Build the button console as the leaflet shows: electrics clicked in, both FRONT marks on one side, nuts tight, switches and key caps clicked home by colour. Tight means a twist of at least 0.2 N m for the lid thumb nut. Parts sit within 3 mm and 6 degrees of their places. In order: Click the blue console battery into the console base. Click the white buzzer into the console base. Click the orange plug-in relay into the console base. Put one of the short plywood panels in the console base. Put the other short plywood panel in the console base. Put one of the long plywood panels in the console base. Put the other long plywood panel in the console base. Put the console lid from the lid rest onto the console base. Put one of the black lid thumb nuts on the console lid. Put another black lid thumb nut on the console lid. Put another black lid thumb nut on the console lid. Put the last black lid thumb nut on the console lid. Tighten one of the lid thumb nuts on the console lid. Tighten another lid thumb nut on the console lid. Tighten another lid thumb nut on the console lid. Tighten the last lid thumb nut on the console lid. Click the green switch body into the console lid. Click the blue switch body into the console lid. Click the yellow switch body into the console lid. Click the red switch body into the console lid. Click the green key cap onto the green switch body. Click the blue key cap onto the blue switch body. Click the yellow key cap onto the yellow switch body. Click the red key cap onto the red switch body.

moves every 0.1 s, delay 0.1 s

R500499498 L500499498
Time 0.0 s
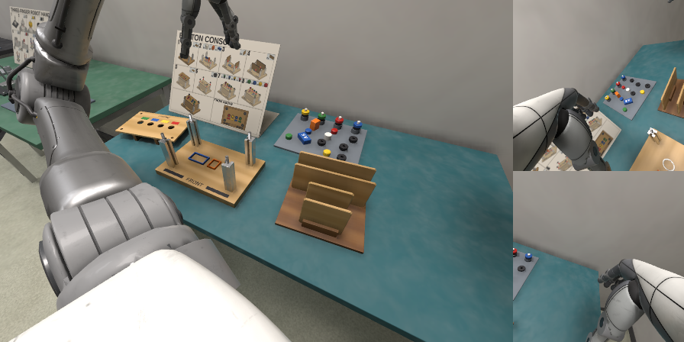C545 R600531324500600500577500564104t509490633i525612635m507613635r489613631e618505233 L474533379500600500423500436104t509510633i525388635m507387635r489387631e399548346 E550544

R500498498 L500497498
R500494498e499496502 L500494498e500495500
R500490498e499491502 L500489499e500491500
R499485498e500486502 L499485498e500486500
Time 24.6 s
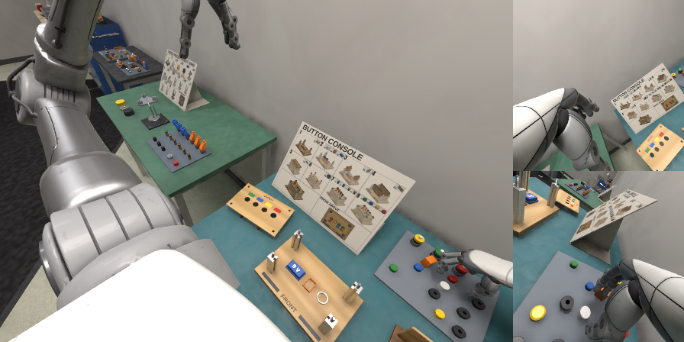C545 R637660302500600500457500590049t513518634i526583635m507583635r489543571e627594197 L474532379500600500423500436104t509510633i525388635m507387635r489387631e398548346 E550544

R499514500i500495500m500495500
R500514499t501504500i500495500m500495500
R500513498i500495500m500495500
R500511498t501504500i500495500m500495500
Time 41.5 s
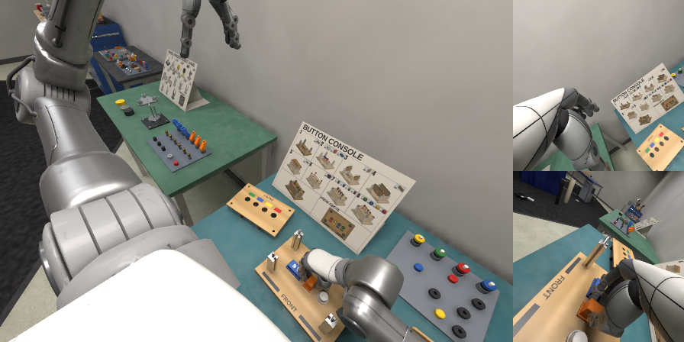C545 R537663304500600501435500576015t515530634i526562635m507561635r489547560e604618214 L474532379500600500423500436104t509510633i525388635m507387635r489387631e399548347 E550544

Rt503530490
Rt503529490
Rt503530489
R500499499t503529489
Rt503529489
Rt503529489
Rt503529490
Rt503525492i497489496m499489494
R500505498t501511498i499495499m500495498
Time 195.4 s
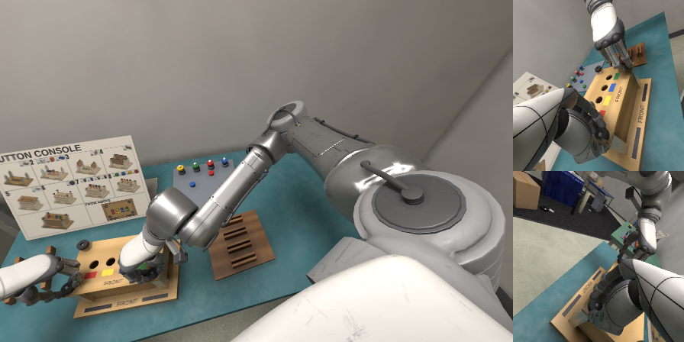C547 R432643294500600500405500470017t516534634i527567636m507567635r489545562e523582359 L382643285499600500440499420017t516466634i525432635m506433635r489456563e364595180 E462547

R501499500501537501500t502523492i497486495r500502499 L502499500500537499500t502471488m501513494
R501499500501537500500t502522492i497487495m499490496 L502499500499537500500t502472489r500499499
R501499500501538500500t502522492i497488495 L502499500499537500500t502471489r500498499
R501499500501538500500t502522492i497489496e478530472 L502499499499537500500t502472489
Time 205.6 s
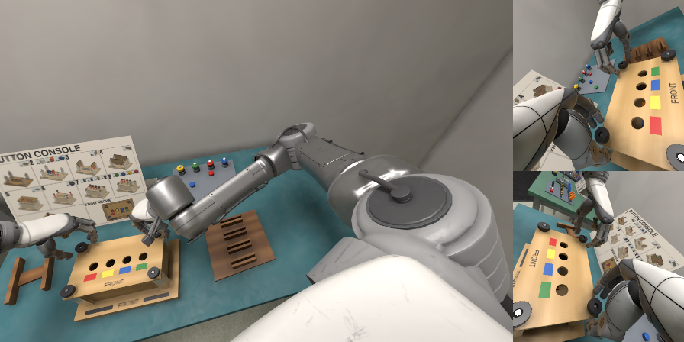C547 R426643321500600499407500537044t514521634i525581636m507581635r489544571e528592356 L377643311500600500443500418044t514479635i525419635m507419635r489457572e363595204 E462547

R509499483 L522499503
R512499493 L511499506
R512499510e512492506 L494499509
R512500519m500495499 L484499512t500499499
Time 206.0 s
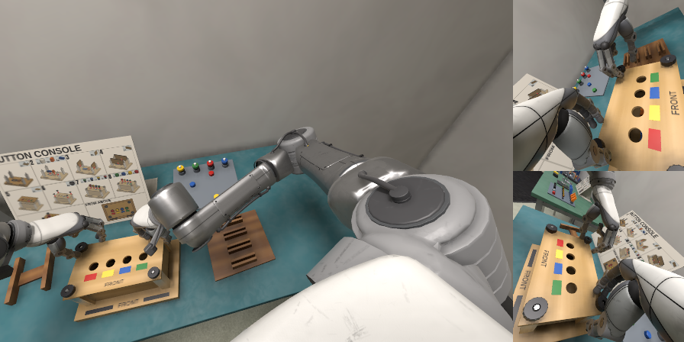C547 R429642318499600500407499537046t514521634i525581636m507586636r489544571e531593356 L381643313500600500443500418046t513481635i525419635m507419635r489457572e363596207 E462547

R509500522m500493499 L483499511t501497499
R493500521i499495499 L482498498t501497499
R476499516i499493499m500499500 L483498482t500499500
R475498500i500498499m500501500 L493499476
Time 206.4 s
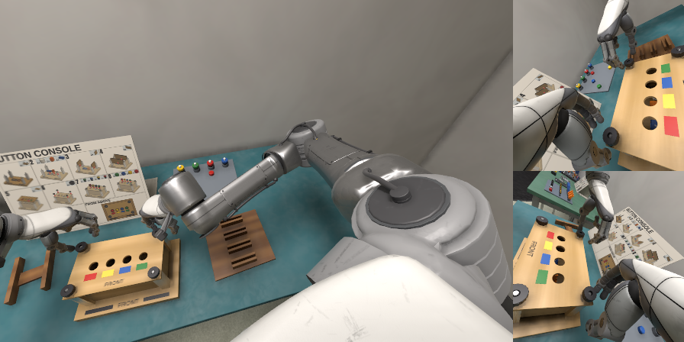C547 R430642325499600500407499537044t514521634i526582636m507579635r489544571e534590357 L375642315500600500443500418043t514479634i525419635m507419635r489457572e362594208 E462547

R485498485i500501500 L507499479
R493499480i500501500 L518500483
R496499479 L522500487i501506500
R510499479500500500500t501505500e498504497 L523500503
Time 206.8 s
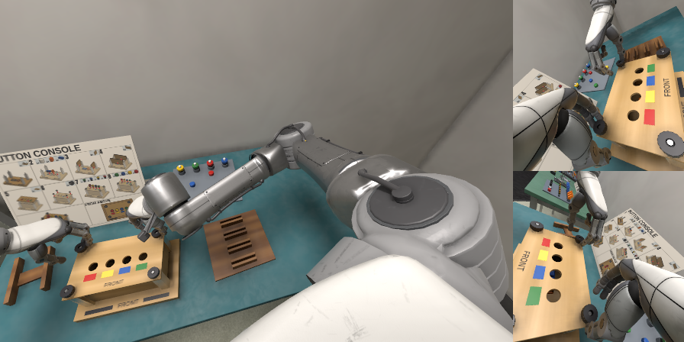C547 R422642322500600500407500537048t513516634i525580635m507580635r489544571e524592355 L377642306500600500443500418046t514479634i525418635m506416636r489457572e362594199 E462547

R523499483t501506500e512503500 L520500519i500501500m501504499
R525500498t500502500e520499504 L507499523m500501500
R518501513 L493499518
R514501520 L485498513
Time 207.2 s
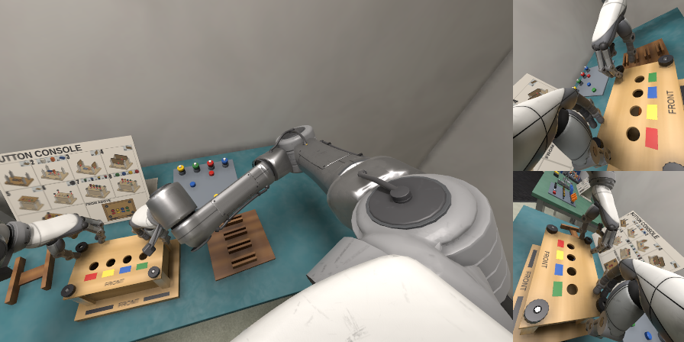C547 R429642318499600500407499537044t514522634i525580635m507584636r489544571e529593356 L382643312500600500443500418043t514479634i526420635m507420635r489457572e363596206 E462547

R509500521m499494499 L483498511
R492500520 L482499497
R476499516i499494500m499500500 L482499482
R476498500i500498500m500501500 L493499476
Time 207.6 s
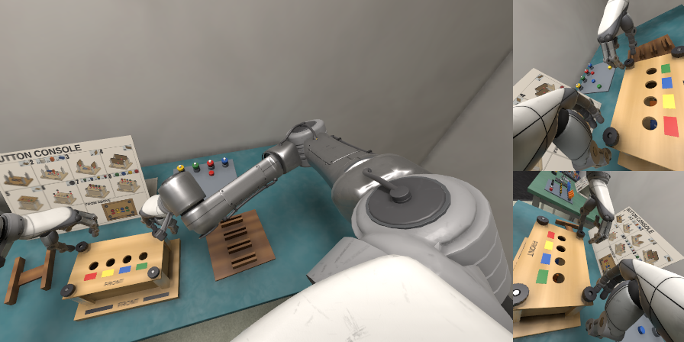C547 R430643326500600500407500537043t514521634i526581635m507580635r489544571e533590357 L375642315500600500443500418043t514479634i525420635m507419635r489457571e362594208 E462547

R485498485i500500501 L508499480
R492499480i500501500e484505495 L518500482
R496499479t500501500e486504495 L521499486
R509499479t501505500e499506497 L523500503i500504500m501503499
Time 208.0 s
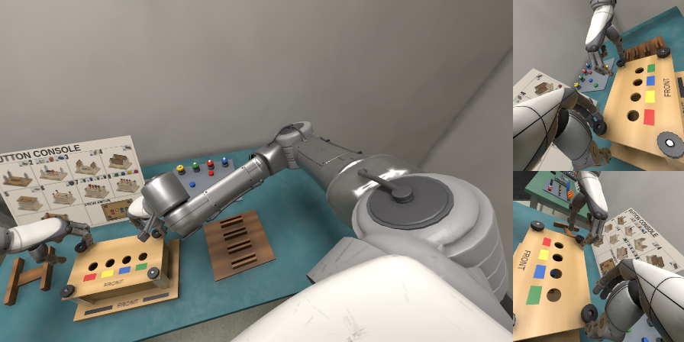C547 R423643323500600500407500537048t513516634i526580636m507580635r489544571e526591355 L375642307499600500443500418046t514479634i525417636m506417636r489457571e362594200 E462547

R523499482t501506499e513507499 L520500519i500501500m501505499
R525500498t500502500e521501503 L508500523m500501500
R518500513 L493499518i500499500
R514501521t500499500 L485499513
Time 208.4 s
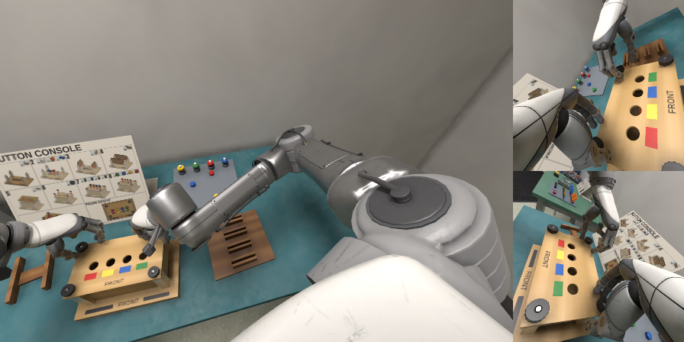C547 R429642318499600500407499537044t514522634i525581635m507584636r489544571e529593356 L382643312500600500443500418043t514479634i525420635m507420635r489457571e363596206 E462547

R509501521m500494499 L483498511
R492500520i499494500m500497500 L482499497
R476499515i499493499m500499500 L482499482
R476498500i500498500m500501500 L494499476
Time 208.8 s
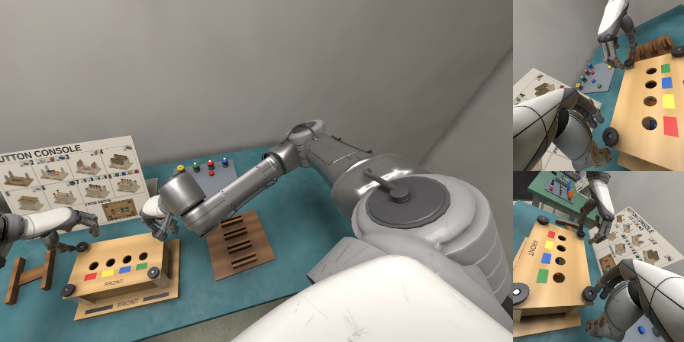C547 R428643326500600500407500537043t514521634i526581636m507580635r489544571e530589356 L373643313500600500443500418043t514479634i525419635m507420636r489457571e362594205 E462547

R486498486 L508499479
R492499480i500501500e484505495 L518500482
R496499479i500501500e485505495 L521499487i500506499
R509499479t501504500e498506497 L523500503m501503499
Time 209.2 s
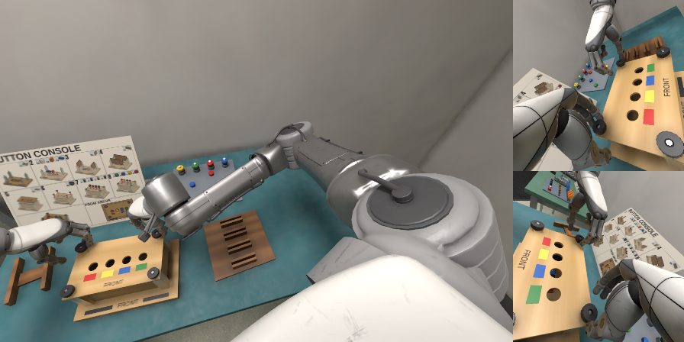C547 R422643322500600500407500537048t513516634i526580635m507581635r489544571e524591355 L376643306500600500443500418046t514479634i525418636m506416636r489457571e362595199 E462547

R523499483t501505500e513506500 L520500519i500501500m501504499
R525500498t500502500e521501503 L508499523
R519501513e520495505 L493499518
R514501520 L485499513
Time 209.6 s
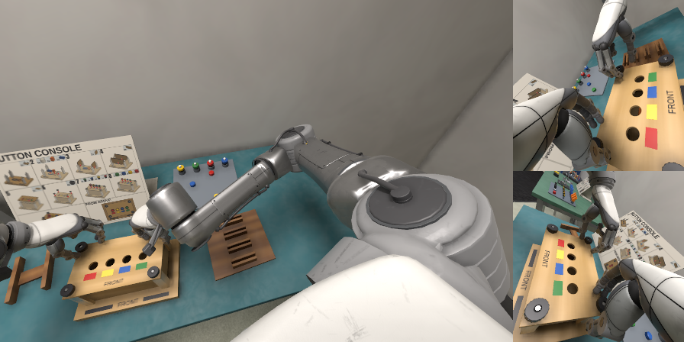C547 R429642318499600500407499537045t514521634i526580635m507584636r489544571e529592356 L382643312500600500443500418043t514479634i525420635m507420635r489457571e364596206 E462547

R509501521t500499500m499494499 L483498511
R492500520i498494500 L482499497
R476499516i498493499m500499500 L482499482
R476498500i500498500m500501500 L494499476
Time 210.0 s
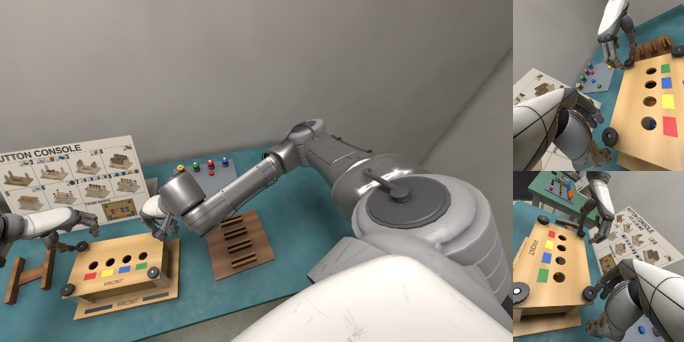C547 R430643326500600500407500537044t514521634i526582636m506580635r489544571e533589357 L375643315500600500443500418043t514479634i525420635m507420635r489457571e363594208 E462547

R486498485 L508498480
R492499480i500501500 L518500482
R496499479i500501500e486505495 L521500487
R510499479t501504500e498504497 L523500503
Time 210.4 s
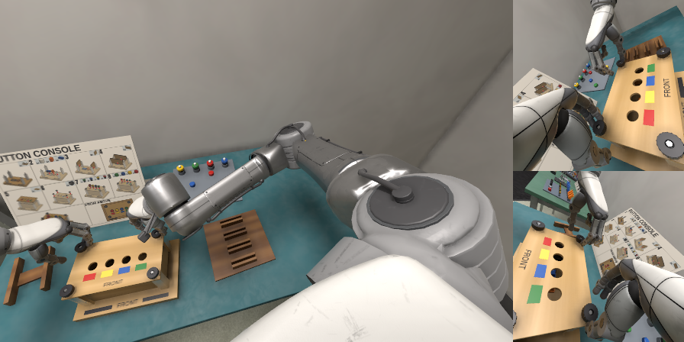C547 R423643323500600500407500537047t513517634i526580635m507581635r489544571e526591355 L376643307499600500443500418046t514479634i526418636m506416636r489457571e362594200 E462547

R523499483t501505500e513505500 L520500519m500504499
R525501499t500502500e521501503 L508499523
R518501513 L493499517m500499500
R514500521m500495500 L484499513m500499500
